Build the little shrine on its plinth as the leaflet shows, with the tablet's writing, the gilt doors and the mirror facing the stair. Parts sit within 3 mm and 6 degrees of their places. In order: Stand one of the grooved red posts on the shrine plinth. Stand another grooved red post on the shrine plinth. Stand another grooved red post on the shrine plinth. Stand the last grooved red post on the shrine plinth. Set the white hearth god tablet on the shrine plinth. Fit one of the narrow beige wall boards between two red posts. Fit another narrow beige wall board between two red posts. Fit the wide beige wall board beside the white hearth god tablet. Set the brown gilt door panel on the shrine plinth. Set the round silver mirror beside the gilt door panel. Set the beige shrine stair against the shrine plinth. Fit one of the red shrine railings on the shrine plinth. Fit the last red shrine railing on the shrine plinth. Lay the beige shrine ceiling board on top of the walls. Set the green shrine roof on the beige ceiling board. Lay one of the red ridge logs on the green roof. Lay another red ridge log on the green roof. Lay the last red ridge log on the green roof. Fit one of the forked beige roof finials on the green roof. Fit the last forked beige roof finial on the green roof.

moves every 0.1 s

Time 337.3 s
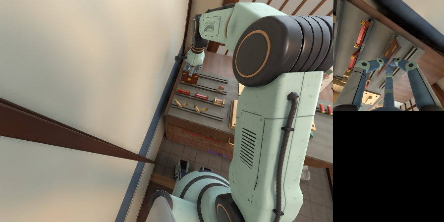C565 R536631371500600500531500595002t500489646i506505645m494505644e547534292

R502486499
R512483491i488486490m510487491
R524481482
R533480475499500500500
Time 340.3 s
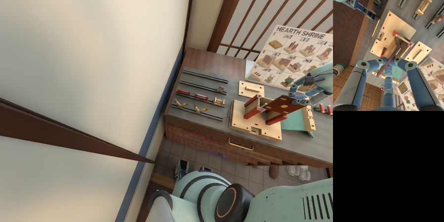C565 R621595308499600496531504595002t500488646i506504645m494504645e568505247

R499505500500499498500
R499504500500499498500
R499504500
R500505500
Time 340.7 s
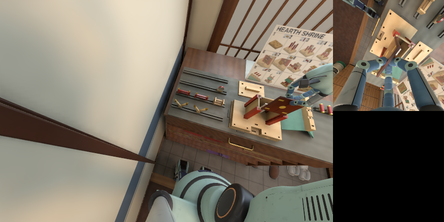C565 R620597308501600496529504596002t500488646i506504645m494504645e568505247

R500506500
R500505500
hold
hold
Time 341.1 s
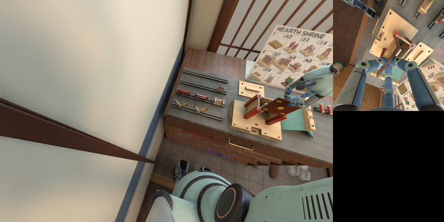C565 R620598308501600496529504596002t500488646i506504645m494504645e568505247

Rt501520488i493486492m505487494
hold
R500501500
R500508500
R500516500
R501523500
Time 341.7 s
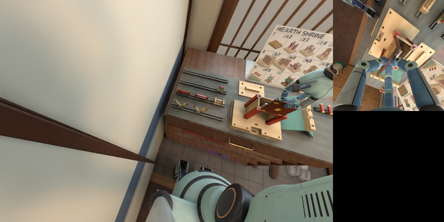C565 R621603308501600496529504596002t500488646i506504645m494504645e569506248

R500529500
R500531500
R500531500
R500527500
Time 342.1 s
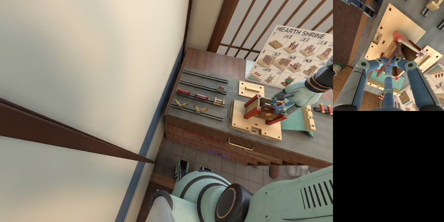C565 R621617308501600496529504596002t500488646i506504645m494504645e572508252

R500524500
R500517500
R500510500
hold
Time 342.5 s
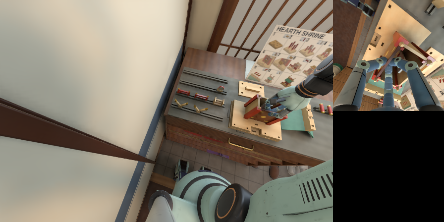C565 R621623308501600496529504596002t500488646i506504645m494504645e575510256

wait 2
Rt500511495i496494497m503495498
Rt500500501i499500500m501500500
Rt500498500i502501500m498501500
Rt500496500i504502500m496502500
Rt500490499i511505500m490505500
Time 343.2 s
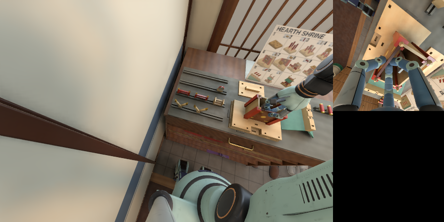C565 R621623308501600496529504596009t500484647i508506645m491506645e575510256

Rt500476498i525513500m477512501
Rt500481499i520511501m480511501
Rt500489500
Rt500499501i505502501
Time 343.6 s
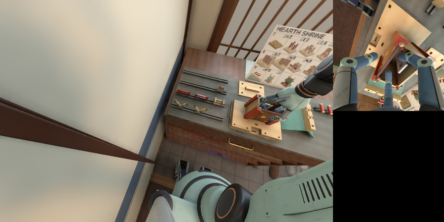C565 R621623308501600496529504596053t500464646i529517646m471517646e575510256

Rm498501501
hold
R500499499
hold
hold
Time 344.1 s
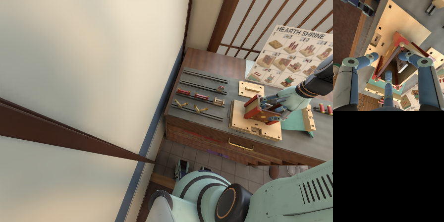C565 R621623308501600496529504596054t500465647i530517647m470518647e574510255

R500496500
R499490500
R494484507502500498500
R484479518504500496500
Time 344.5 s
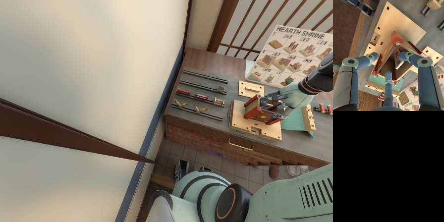C565 R619618310503600498529501596053t500465647i530517647m470518647e572508254

R475482528505501495500
R469488534507501494500
R467497537508501494500
R468504536509500496500
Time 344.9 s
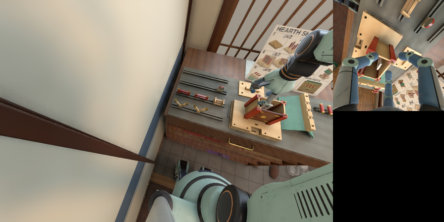C565 R605614325512599508530489595053t500465647i530517647m470518647e566507252

R469513535510500497500
R471522533510500498500
R473529531510499499500
R474531530510499500500
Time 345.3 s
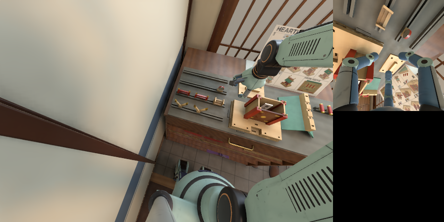C565 R593624340515596522529475592053t500465647i530517647m470518647e564509259

R474530529510499501500
R475530528510498502500
R479526524508498502500
R485519517506499502500
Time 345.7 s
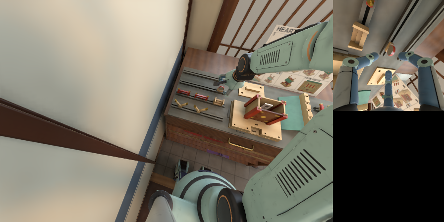C565 R583635351513593533528465589053t500465647i530517647m470518647e563514269

R491511510504499502500
hold
R500501501501500500500
R500500500
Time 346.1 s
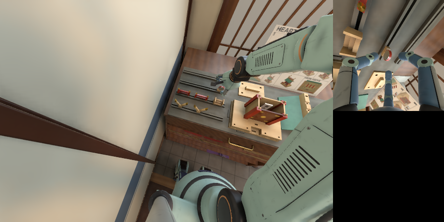C565 R581637353512593536528462588053t500465647i530517647m470518647e563516271

hold
hold
hold
R500505500
R500511500
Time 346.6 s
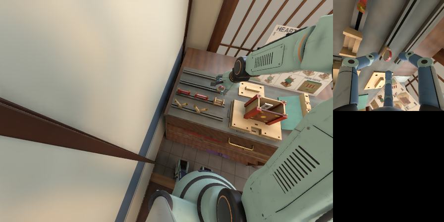C565 R581638353512593536528462588053t500465647i530517647m470518647e563516272

R500518500
R500521500501500500500
R500517499
R500511499
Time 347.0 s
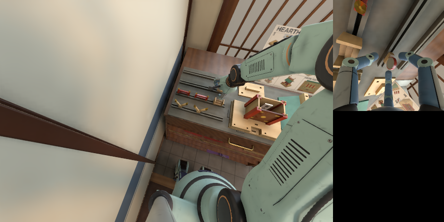C565 R581645353512592536528462588053t500465647i530517647m470518647e564519276

hold
hold
R500500500
hold
Ri496498501m504498501
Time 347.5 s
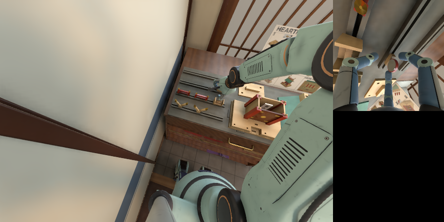C565 R581647353512592536528462588053t500465647i530517647m470518647e565520277

Ri497499501m503498501
Ri497499501m503498501
Ri497498501m503498501
Ri497498501m504498501
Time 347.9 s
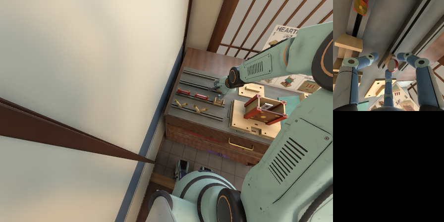C565 R581647353512592536528462588049t500465647i527516648m473516648e565520277

Ri496498500m504497500
Ri495497500m505497500
Ri495497500m506497499
Ri495497499m506497499
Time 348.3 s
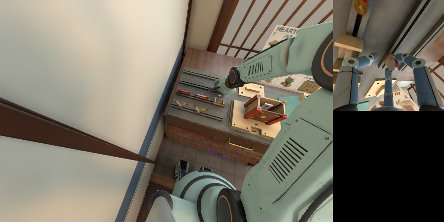C565 R581647353512592536528462588041t500465647i523512649m478512649e565520277

Ri494497499m507496498
Ri493497498m507497497
hold
Ri494499498m507499498
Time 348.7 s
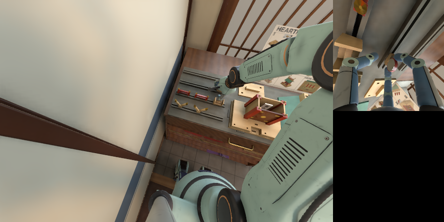C565 R581647353512592537528462588039t500465647i522511649m479510648e564520277

R500499500
R500492500
R501484498
R508477487498500501500
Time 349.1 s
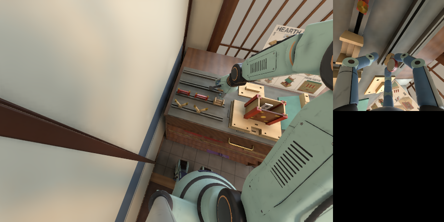C565 R581643353512592536528462588039t500465647i522511648m479510648e564518274

R516472475497500501500
R520470468496500500500
R522469464496500500500
R523468462496500501500
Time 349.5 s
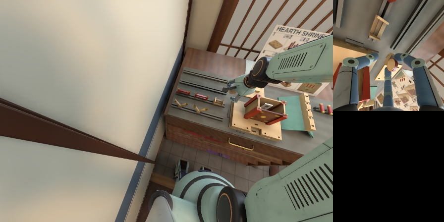C565 R591629338511594532529466590039t500465647i522511648m479510648e564510260

R524469462497500501500
R524469462498500501500
R524470462498500501500
R525470461
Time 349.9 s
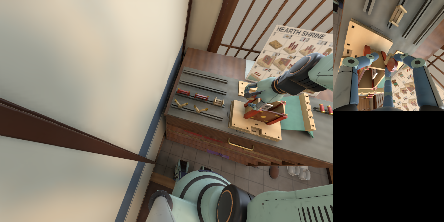C565 R601615321509595530529469591039t500465647i522511648m479510648e562503243

R525474460
R526486458501500500500
R526502458501500499500
R522523465501501498500
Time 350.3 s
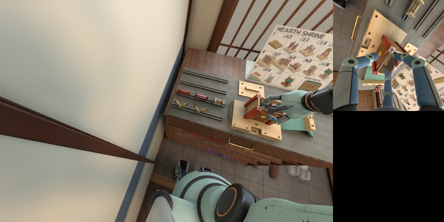C565 R612612304509594532528467590039t500465647i522511648m479510648e557501233

R517540474501501498500
R511549483
R507550488500500499500
R504538493
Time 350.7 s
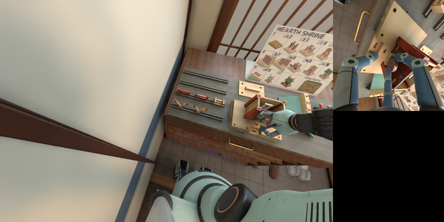C565 R616632297510594533528465589039t500465647i522511648m479510648e566504242

R502525495500501499500
R501513497
hold
hold
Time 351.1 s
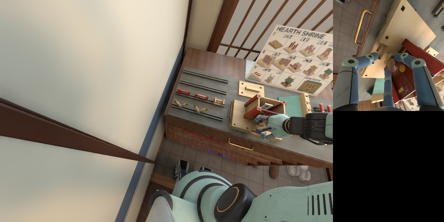C565 R617637296511594533529465589039t500465647i522511648m479510648e571505246

hold
hold
R501501502
R503502504500499501500
R503503505
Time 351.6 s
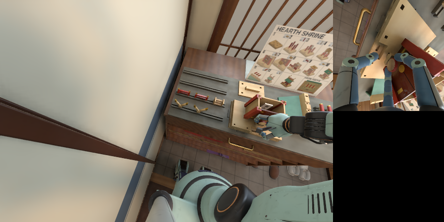C565 R618637297510594533528465589039t500465647i522511648m479510648e572506246

R503503505499499501500
R502504503
R501505501500500500500
R500506500
